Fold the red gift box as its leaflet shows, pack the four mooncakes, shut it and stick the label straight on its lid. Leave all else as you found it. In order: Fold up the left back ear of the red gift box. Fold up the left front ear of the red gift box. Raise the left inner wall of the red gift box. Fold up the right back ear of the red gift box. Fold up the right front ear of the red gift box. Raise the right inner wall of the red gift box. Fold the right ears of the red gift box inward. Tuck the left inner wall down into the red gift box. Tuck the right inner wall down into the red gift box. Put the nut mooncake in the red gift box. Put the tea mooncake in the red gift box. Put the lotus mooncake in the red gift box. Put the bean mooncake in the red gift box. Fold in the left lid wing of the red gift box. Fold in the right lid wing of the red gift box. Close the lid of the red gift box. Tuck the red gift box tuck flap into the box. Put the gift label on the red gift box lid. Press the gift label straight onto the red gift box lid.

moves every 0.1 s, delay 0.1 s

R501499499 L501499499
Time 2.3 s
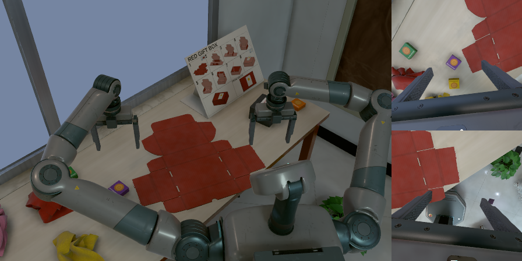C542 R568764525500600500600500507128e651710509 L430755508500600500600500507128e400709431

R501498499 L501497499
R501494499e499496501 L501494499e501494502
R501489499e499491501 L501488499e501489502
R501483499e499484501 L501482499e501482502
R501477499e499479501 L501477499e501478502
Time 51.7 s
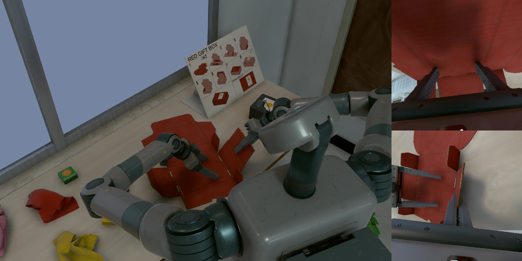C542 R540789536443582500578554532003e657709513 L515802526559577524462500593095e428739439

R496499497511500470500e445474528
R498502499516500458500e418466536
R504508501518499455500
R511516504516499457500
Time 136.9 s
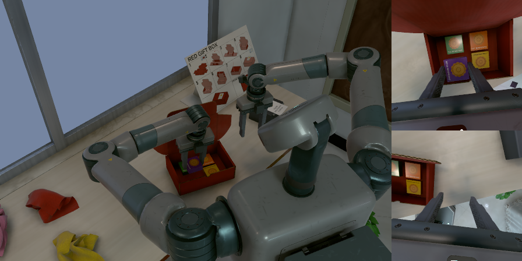C542 R553768541500600500593500537070e633678523 L496782512494599513593500538057e431715454

R482458497500529500500 L500533499
R474440495500540500497 L500545498
R472437494500543499500e475463498 L499544499
R472436494499544499497 L499538498
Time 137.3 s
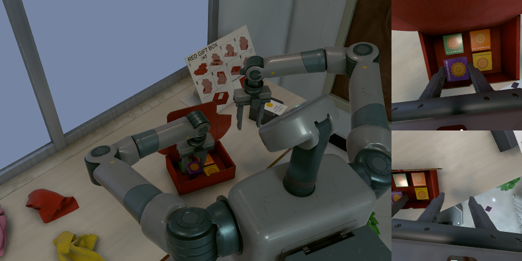C542 R549757541500600500599500513064e630672522 L497790512494599512593500538057e432720453

R471438496500544499500 L499530498
R467446499500545500497 L499518499
R460455502500545500500 L500508499500501500511
R452469507500545500497e447480497
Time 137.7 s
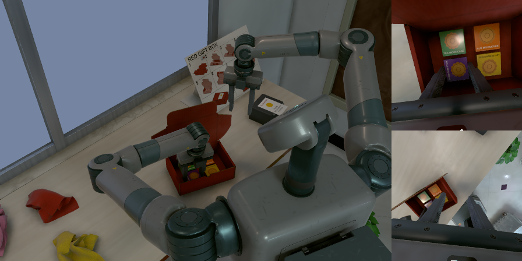C542 R539737540501600499593499462058e621660521 L496802512494599513593500538057e433726451

R445480512500545500500e438486497 L500496499
R440489515500545499497 L500476499
R440494516500543500500 L498453499
R457497511501531500497 L491439496
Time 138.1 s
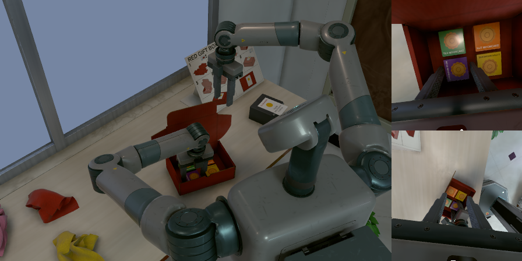C542 R522729543501600498561498421052e602654520 L496801512494599512593501537068e433725452

L481438490
R494499501501505501497 L465451484
L453464480500498500500
L449469482499489499500
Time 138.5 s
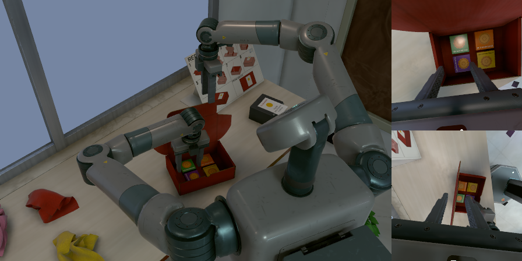C542 R511728546501600498538498407046e590654518 L491781510495599513593500537068e426714450

R500500499500500500500 L454466489498477497497
L464458498497466496500
L473453504497459495497
R502499500500500500497 L479449509497455495500
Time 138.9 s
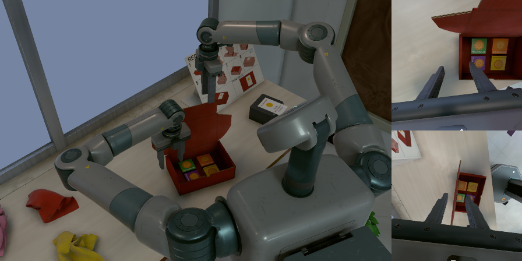C542 R510728546501600498538498407046e590654518 L475770505495599511583498556065e416707440

L482449511497454494497
L482454514497453494500
L482463518497453494497
L483475524497453494500
